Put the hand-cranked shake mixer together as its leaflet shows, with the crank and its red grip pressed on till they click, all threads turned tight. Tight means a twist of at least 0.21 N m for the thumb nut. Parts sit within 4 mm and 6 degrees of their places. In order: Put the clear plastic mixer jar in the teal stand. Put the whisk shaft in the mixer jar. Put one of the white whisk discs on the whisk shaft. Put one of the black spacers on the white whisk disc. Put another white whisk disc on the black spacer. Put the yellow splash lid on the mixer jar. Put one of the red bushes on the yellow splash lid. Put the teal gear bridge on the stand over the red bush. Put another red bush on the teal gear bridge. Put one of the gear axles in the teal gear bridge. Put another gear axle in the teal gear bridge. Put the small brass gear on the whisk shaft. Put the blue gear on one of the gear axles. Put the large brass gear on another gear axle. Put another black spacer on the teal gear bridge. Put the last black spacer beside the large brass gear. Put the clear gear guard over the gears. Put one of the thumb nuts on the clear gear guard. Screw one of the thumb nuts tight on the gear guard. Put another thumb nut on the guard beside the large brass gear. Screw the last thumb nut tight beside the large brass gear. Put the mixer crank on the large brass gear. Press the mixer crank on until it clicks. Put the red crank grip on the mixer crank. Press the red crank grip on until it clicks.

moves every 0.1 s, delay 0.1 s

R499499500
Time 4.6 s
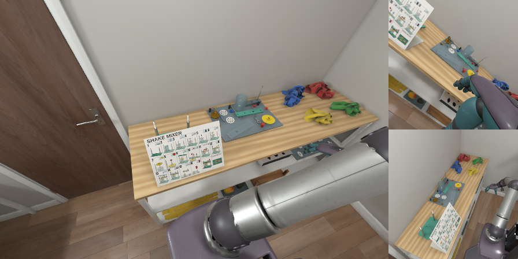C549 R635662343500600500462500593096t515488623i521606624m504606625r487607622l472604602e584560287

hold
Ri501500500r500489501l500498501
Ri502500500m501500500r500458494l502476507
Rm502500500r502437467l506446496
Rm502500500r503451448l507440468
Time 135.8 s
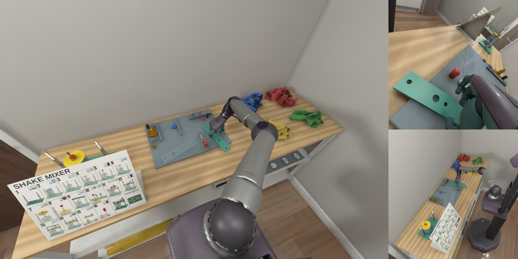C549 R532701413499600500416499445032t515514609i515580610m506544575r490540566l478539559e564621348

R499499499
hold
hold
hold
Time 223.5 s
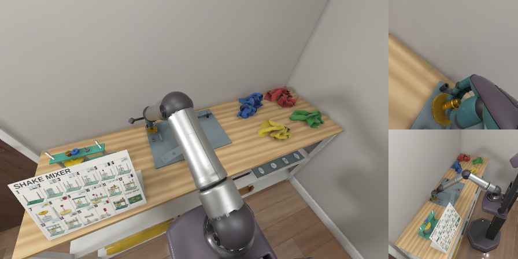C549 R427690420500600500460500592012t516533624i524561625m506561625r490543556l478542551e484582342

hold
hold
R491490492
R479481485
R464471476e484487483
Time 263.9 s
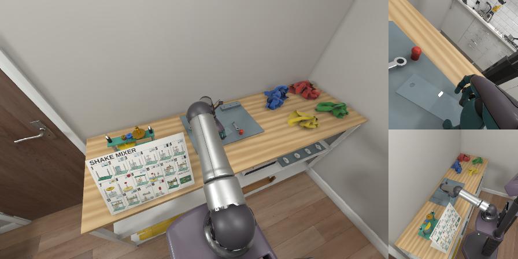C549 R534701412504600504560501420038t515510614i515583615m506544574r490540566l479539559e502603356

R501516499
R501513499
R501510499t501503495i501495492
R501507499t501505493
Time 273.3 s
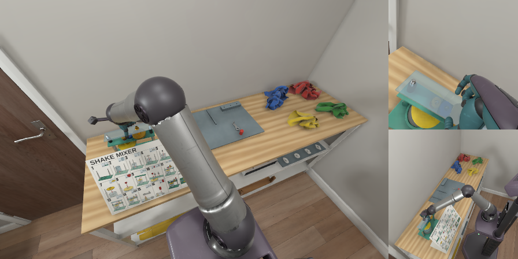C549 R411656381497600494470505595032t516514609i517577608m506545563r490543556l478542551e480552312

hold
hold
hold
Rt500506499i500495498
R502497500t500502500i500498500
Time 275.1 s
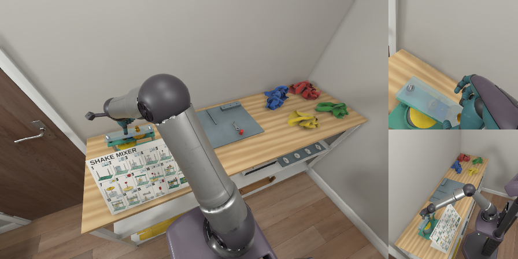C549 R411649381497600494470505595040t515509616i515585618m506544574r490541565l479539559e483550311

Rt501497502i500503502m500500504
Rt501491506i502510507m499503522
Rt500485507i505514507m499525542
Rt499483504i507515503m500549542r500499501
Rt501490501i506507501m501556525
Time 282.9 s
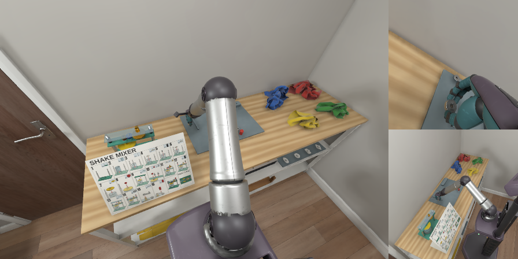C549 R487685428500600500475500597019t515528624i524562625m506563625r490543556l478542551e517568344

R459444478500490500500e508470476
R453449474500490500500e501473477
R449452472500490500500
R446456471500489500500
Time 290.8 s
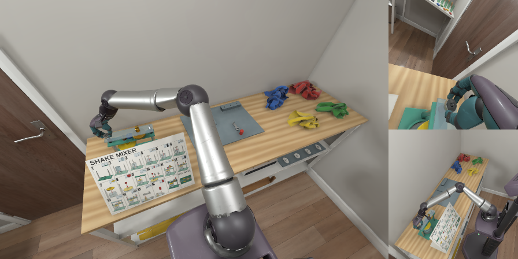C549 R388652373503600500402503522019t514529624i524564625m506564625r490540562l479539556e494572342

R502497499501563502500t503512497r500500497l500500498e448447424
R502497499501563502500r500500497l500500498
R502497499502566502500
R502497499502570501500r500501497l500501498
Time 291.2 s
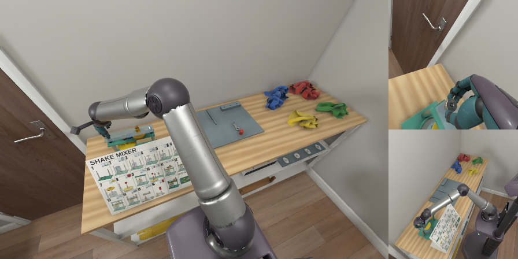C549 R388652372501600498438503578019t514530624i524565625m506564625r490540559l479540553e478558319

R502498499503574501500
R502498500503576501500e443536468
R501498499503561500500r499501499l500501499
R501498499502539500500
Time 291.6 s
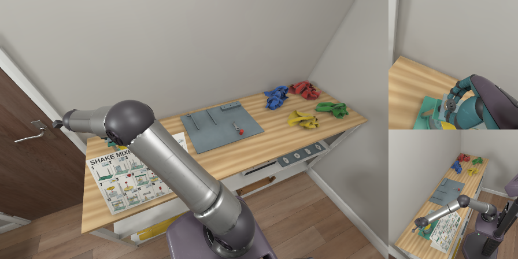C549 R388652373500600499510501600019t515529624i524564625m506563625r490541557l479541552e461565307

hold
Rr500502499
R502499499
hold
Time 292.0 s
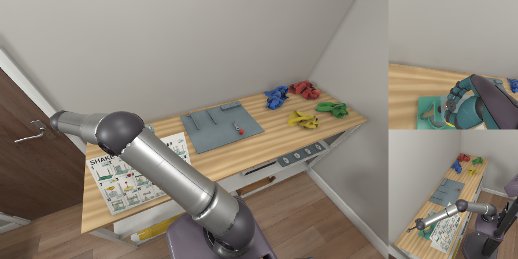C549 R388652373500600500525500597019t515529624i524564625m506563625r490543556l478541551e458569306

R502499499500499500500t502512497i499493498m500495498
R502498500500483500500t501505499i500497499m500498499
R502497500500461500500t500499500i500501500m500501500
R502497500500441500500t500497500i500503500m500503500
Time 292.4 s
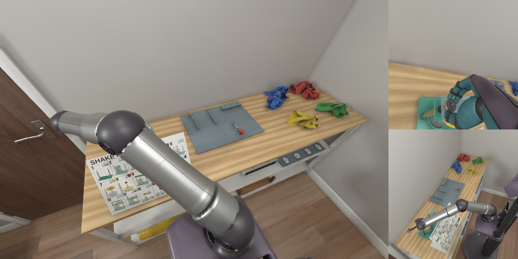C549 R388652373500600499511501599021t516528624i524565625m506564625r490543556l478541551e461566306

R503497500500430500500t499496500i500504500m500505500
R503498500500429501500t499495500i500506500m500507500r500499502l500499502
R503498500501432501500i500504500m500505500r500498506l500499503e560496559
R502498500501435502500t500498500r500499504
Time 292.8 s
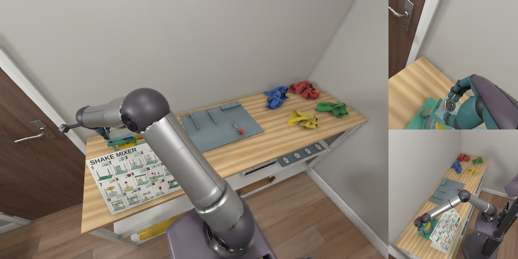C549 R389653373502600498441503581033t515523624i524571625m506571625r490542558l478541553e476558317

R501497500501437502500r500497504l501499505
R501496500500438502500r500498504
R501495501500437503500l501499504
R502495502499434503500l500500502
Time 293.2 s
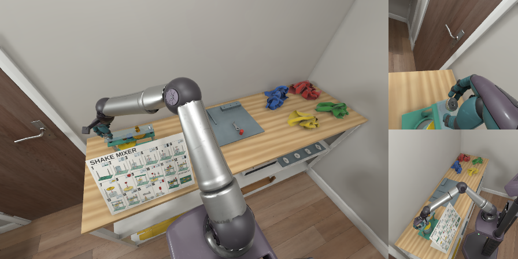C549 R388653372503600501403503526034t515522624i524571625m506571625r490539564l479539558e493570340

R503496502498433503500t500505500i500495500m500496500r500501502
R503497502498434502500l500500501
R503499501498439502500t500505500i500495500m500496500
R503500499498456502500t500504500i500495500m500496500
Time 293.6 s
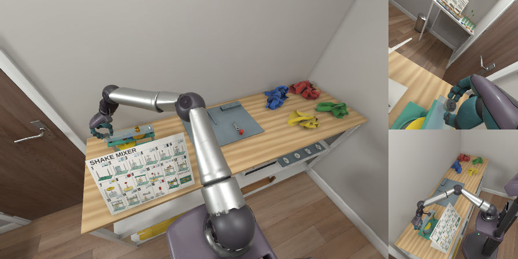C549 R388652373501600502410502457025t515527624i524567626m506567625r490540566l479539560e491592350

R503501498498477501500t500504500i500499500m500496500
R503500499499509500500t500499500m500496500
R503499500499536500500t500502499i499497499m501500500e532475505
R503498500500554500500t501507498i499493499m500498499r500500499l500500499
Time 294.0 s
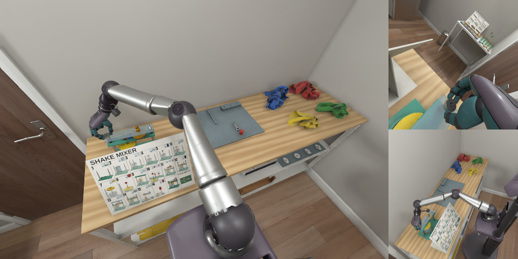C549 R388652373501600501412501452023t515528624i524566626m507565625r490540566l479539560e490594350

R503498500500562501500t501513497i499492498m499495498r500500497l501500497
R502498499500565501500t502514496i499491497m499493497
R502498499500565502500m500493497r500500497l501500497
R502498499500563502500i498492498r500500497
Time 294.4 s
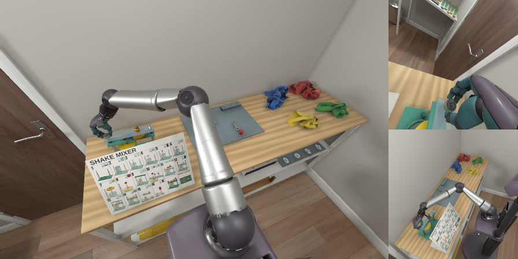C549 R388652373502600500402502517020t514529624i524564625m506565625r490540563l479539557e495574343

R502498499501562502500l500500498e451443426
R502498499501562501500r500500497l500500498
R502498499501564501500
R501498499502569501500r500501497l500501498
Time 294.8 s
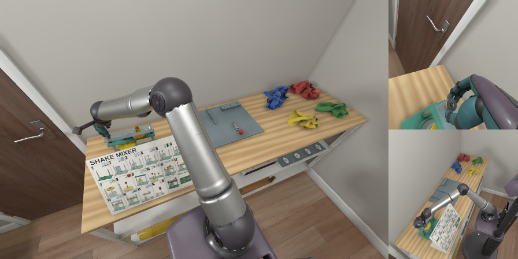C549 R388653373501600498434502575020t514530624i524564626m507565625r490540559l479539554e479559321

R501498499502573501500e440514447
R501498500503576500500
R501499500503566500500t503513497r499501499l500501498
R501499499502545499500
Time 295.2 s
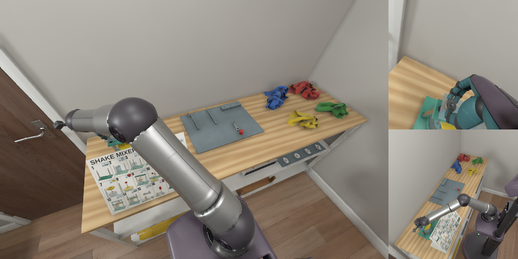C549 R388652373499600499505501600020t514528624i524563625m507564624r490541557l479541552e462564307

hold
Rt504516496i499494498r500501499
R502499499
hold
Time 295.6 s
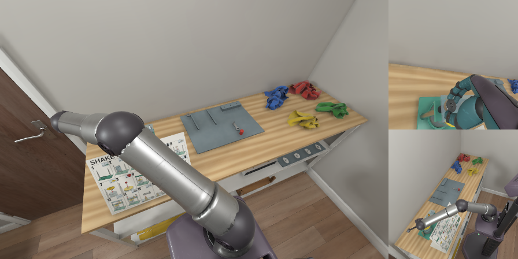C549 R388652373500600500525500597020t515529624i524564625m507564624r490542556l478541551e458569306

hold
R502498500500477500500t501508498i499496499m500497499
R502498500500454500500t500501500i500499500m500499500
R503497500500435500500t500498500i500502500m500502500e547464520
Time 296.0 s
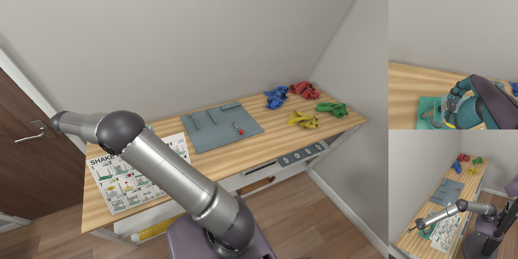C549 R388652373500600499507501600021t516527624i524564626m507564624r490542556l478541551e461565307

R503498500500428500500t500497500i500504500m500505500
R502498499500429501500t499495500i500507500m500507501r500499502l500499501
R502498499501432501500r500499504l500499503
R502497499501436502500l501498504
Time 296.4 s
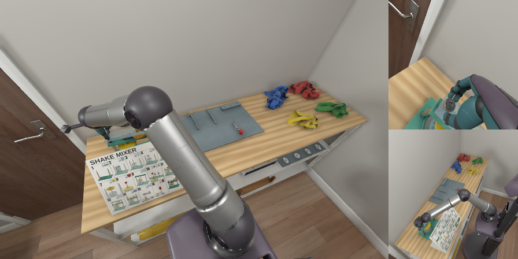C549 R389653373502600499437503577032t515523625i524571626m507570625r490541558l478540552e478559319

R502497500501437502500m500501500r500499506l501499505e562539579
R502497500500438503500
R501495501499436503500r500500504l500500503
R502495502499433503500t500505500i500495500m500496500r500500503l500500503
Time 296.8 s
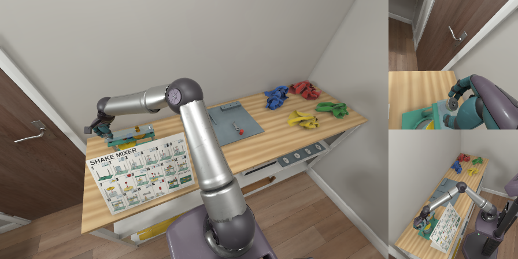C549 R388653372503600501402503521034t515522625i524572626m507571625r490540564l479539557e494572342

R502496502498433503500t500506500i500494500m500495500
R502497501498434502500t500506500i500494500m500495500
R502499500498443502500t500505500i500494500m500495500
R503500498498461502500t500505500i500498500m500500499
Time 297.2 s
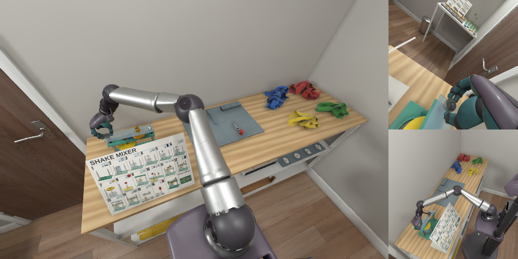C549 R388652373501600501412502453023t515528625i524566626m507566626r490540566l479539560e490594350

R504500498499487501500t500502499i499497499m500499499
R504499499499518500500t500508498i499495499m500497499r500500499l500500499
R503499500500542500500t501512496i499492498m500493498r500500497l501500497e536468504
R503498500500557500500t502514496m499492498
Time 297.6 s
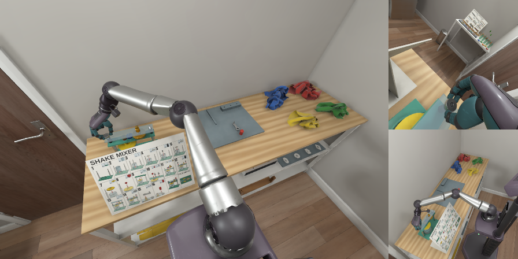C549 R389653373501600501410501455020t514530624i524565626m507566625r490540565l479539558e491593351

R502498500500564501500i499492497r500500497l501501497
R502498500500565501500m499492497r500500497
R502498500501565502500r500500497l500500498
R502498500501563502500r500500497l500500498
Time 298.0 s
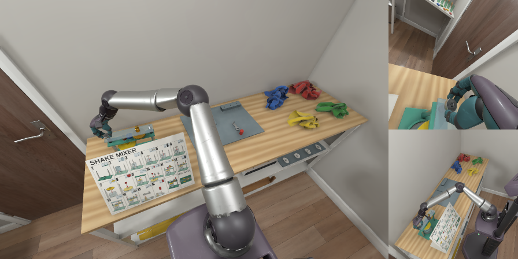C549 R388653372502600500403502522019t515530624i524564625m506565625r490540561l479540555e494572342

R502497500501562502500
R502497500501562502500r500501497l500501498e443465425
R502497500501565501500
R502497499502570501500
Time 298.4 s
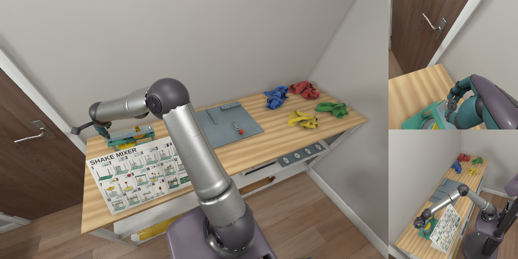C549 R388653373501600498438502578019t515530624i524564625m506565625r490541558l479541553e478559319

R502498500502574500500m500493498r500501498l500501498
R502498500503576500500
R502498500503561500500
Rt501514496m500494498r499502499
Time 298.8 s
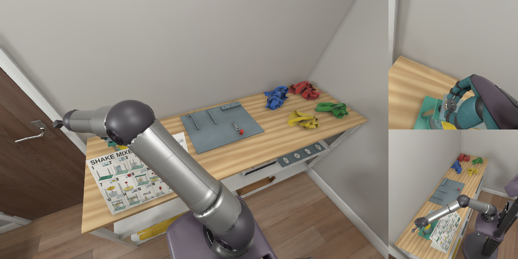C549 R388653373499600499510501599019t515529624i524563625m506564625r490542556l478542551e461566307

hold
hold
R503499499500502499500
hold
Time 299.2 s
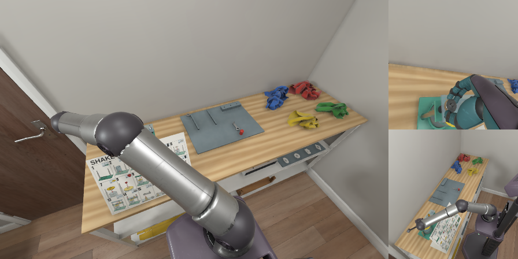C549 R388653373499600500525500597020t515529624i524563625m506564625r490543556l478542551e458569305

hold
R502498499500500500500
R502498500500499500500t501513496i498495499m500495498
R503498500500483500500t500506498i499498499m500498499e512489505
R503497500500461500500t500499500i501500500m500501500
